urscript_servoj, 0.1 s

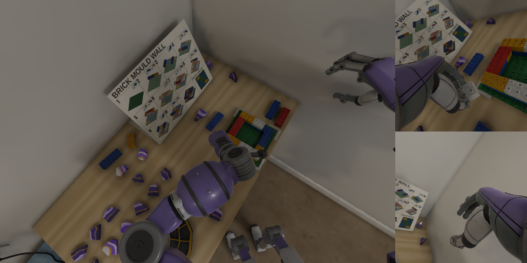R joints 148 58 -88 125 56 -67 67, 540 -139 398, 57 10 -82, 80 15 58, 46, tips 15 16 124, 24 77 125, 7 78 125, -10 40 66. L joints 113 43 -88 115 49 -85 83, 537 121 98, -1 0 -100, -99 -15 0, 25, tips 15 -27 124, 24 -67 125, 7 -67 125, -10 -41 57. Torso joints 408. Base. Camera 372 239 769, 35 -7 -94, -26 -97 -2
servoj([2.5914, 1.0153, -1.5289, 2.1832, 0.9749, -1.1725, 1.1636]) # right
rq_move(132) # right
set_thumb([0.015, 0.016, 0.124]) # right
set_index([0.024, 0.077, 0.125]) # right
set_middle([0.007, 0.078, 0.125]) # right
set_ring([-0.010, 0.040, 0.066]) # right
servoj([1.9657, 0.7530, -1.5439, 2.0143, 0.8571, -1.4759, 1.4429]) # left
rq_move(188) # left
set_thumb([0.015, -0.027, 0.124]) # left
set_index([0.024, -0.067, 0.125]) # left
set_middle([0.007, -0.067, 0.125]) # left
set_ring([-0.010, -0.041, 0.057]) # left
set_torso([0.408])
set_base([0.000, 0.000, 0.0000])

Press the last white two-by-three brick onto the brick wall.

servoj([2.5903, 1.0162, -1.5295, 2.1836, 0.9740, -1.1708, 1.1639]) # right
servoj([1.9912, 0.6288, -1.5577, 1.9238, 0.9035, -1.3262, 1.2376]) # left
rq_move(228) # left
set_thumb([0.019, -0.062, 0.110]) # left
set_index([0.021, -0.050, 0.119]) # left
set_middle([0.006, -0.048, 0.117]) # left
set_base([0.000, 0.000, 0.0001])
